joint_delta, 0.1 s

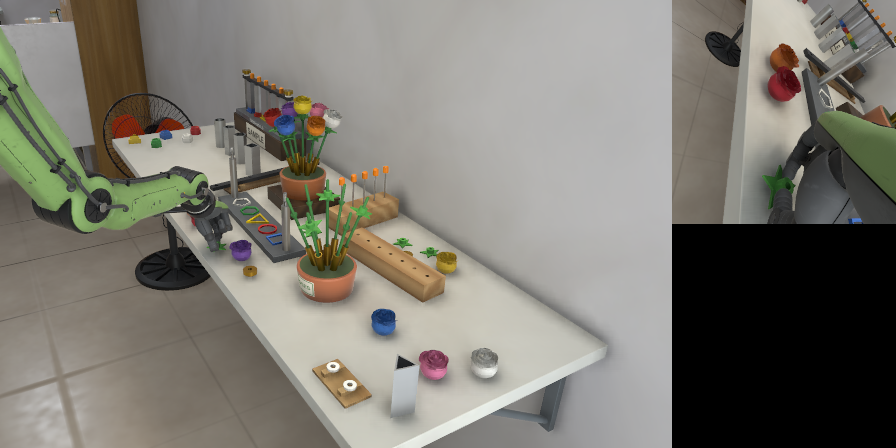R joints 23 -5 56 -40 -31, 610 -115 847, 11 -23 -97, 90 44 -1, 3, tips 18 33 106, 19 59 108, 7 44 66, -10 42 58. Torso joints 881. Base. Camera -340 -830 1492, 81 37 -45, 42 -91 2

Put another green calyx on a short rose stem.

R509503570401507497t500505497i500495498m500500498r500500498 B500500500
